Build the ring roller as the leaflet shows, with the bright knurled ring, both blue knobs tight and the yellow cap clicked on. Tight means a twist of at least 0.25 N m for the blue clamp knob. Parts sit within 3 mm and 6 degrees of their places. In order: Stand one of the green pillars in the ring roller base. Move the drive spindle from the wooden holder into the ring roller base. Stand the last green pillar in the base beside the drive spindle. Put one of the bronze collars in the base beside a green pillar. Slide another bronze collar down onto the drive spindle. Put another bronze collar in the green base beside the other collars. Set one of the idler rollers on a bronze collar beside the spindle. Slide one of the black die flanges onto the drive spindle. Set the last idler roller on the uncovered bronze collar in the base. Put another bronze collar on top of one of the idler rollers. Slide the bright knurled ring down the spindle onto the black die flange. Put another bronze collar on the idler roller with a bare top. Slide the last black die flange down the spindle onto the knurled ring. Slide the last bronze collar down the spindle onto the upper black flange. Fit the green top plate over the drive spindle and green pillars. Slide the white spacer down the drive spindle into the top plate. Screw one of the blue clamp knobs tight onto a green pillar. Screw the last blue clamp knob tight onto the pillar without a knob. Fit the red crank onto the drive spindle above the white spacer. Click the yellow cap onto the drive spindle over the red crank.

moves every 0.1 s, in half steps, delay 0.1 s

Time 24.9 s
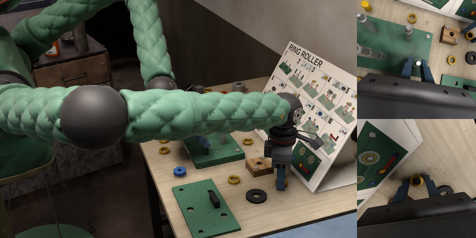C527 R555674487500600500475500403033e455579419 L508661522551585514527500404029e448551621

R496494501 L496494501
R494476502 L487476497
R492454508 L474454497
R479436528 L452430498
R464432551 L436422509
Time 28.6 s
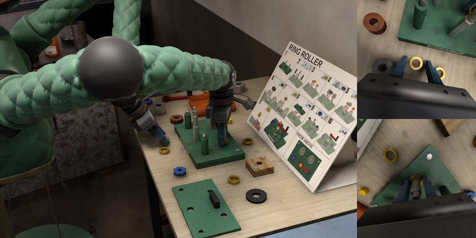C527 R521669535500600500475500403033e462564434 L476673553551585515527500404048e444544641

hold
R498498501500500500513 L498496501500500500460
R498498501 L498496501500500500460
L498498501500500500460
hold
hold
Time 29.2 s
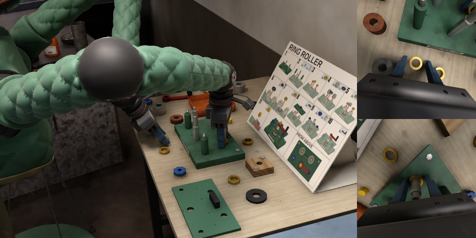C527 R521669535500600500475500403046e462564434 L476673553551585515527501404048e444544641

hold
L496496501499500498466
hold
R498492501 L498494501
R498474501 L498476501
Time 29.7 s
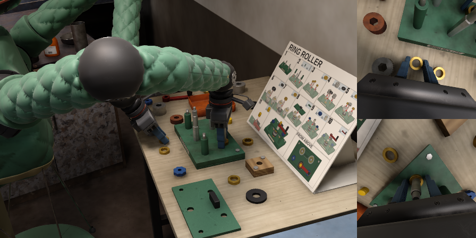C527 R521669535500600500475500403046e462564434 L475673553551585515527500404033e444543640

R501450502500498500500 L498454501
R517428510500492500500 L500428500e477470523
R542422518500484500503 L506408498e470464527
R572452528500472500500 L521396492e470464527
R585496531500466500500 L536404486e480476518
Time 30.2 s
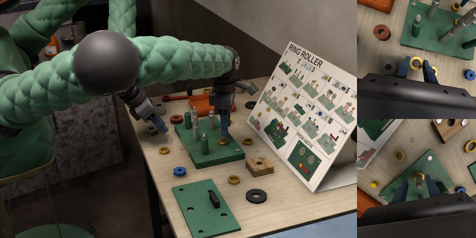C527 R525656537500600500481500402046e461561435 L476660553552584515527500404033e438537645

R575534526500472500500 L556412479e489488507
R550550516500482500500 L569422473e499500496
R520544507 L574432468500500500500e509508485
R503524503499496498500 L574442468
R499510502 L561458473
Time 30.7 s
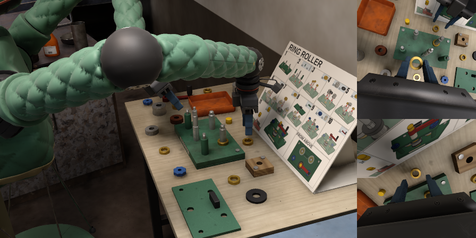C527 R540663541499600500500500400049e470564445 L491639547551585515527501404033e434532646

L545476482
R498502501 L527494491
L510506497
L500508500
L496504501
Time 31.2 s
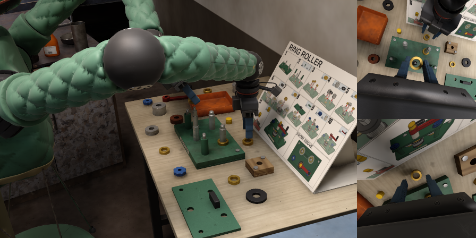C527 R540665542500600500501500400049e471564446 L502635543551585515527500404033e437534644

hold
hold
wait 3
R497508503 L499516502
R497520505 L499536502
R497532505 L499556502
